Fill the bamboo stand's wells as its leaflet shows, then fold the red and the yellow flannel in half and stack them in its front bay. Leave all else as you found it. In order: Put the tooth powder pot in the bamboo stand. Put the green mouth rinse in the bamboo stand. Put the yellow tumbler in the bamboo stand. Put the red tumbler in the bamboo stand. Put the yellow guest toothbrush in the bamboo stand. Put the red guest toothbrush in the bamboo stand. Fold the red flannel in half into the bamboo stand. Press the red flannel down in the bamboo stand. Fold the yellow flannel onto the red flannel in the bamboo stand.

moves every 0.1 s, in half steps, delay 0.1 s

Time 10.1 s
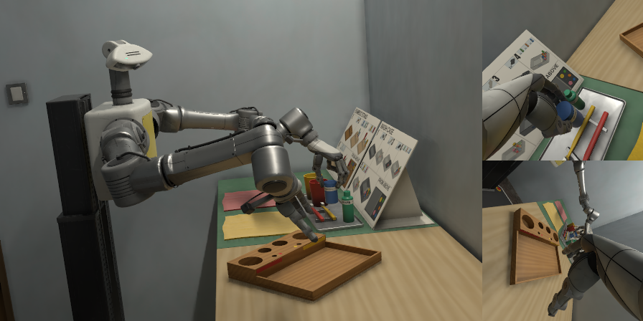C511 R526610597545587519489485598104t509490633i525612635m506613635r489613631e430572596 L560625748501600501410500544035t514475634i526423635m507424635r489456562e500583841

L442488413500532502500t501486497r500498499
L442492411500532502500t500487497
L442494411498532500500t500487497
L442494409498532500500t500487497
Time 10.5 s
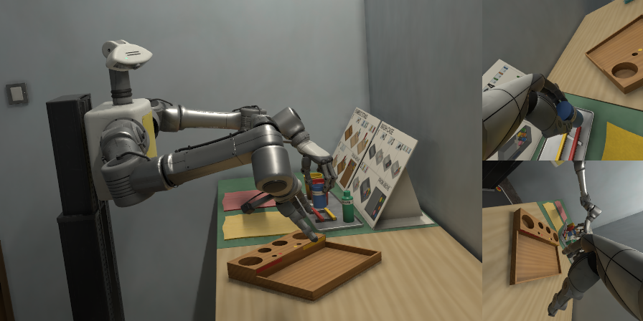C511 R526610598545587519489485598104t509490633i525612635m506613635r489613631e430572596 L548623729500600501423500564035t514475634i526423635m507424635r489453560e503581831

L444496411500530500500t500487497
L444498413500530500500t500487497e511490430
L442498411498532500500t500487497
L442500411498532500500t500487497
